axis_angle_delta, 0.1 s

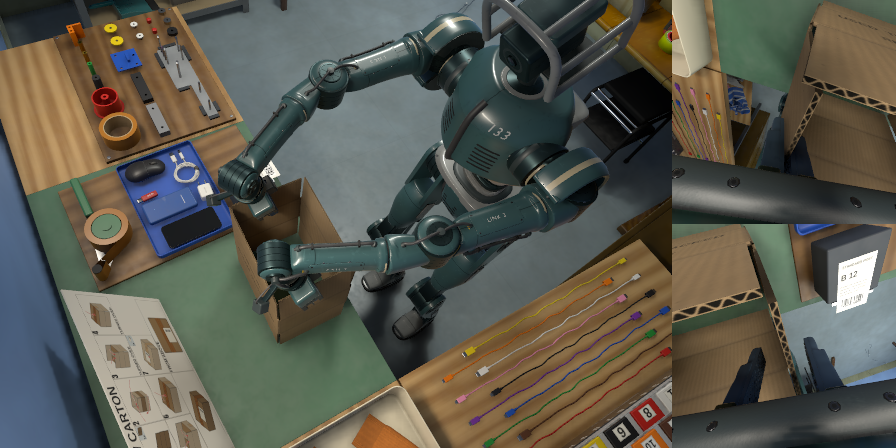R 551 -132 238, -38 -17 -91, 2 -99 17, 44. L 562 120 240, -38 13 -91, 0 -99 -15, 3. Base. Camera 809 440 1268, -32 -38 -87, -87 48 11

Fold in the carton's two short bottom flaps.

right position: 0.5 0.2 0.8; rotation: 0.90 -0.41 -0.18 5.7
left position: 0.0 0.1 -0.1; rotation: 0.71 0.52 0.47 0.5; gripper: 0.0
base: 0.0 0.0 0.0
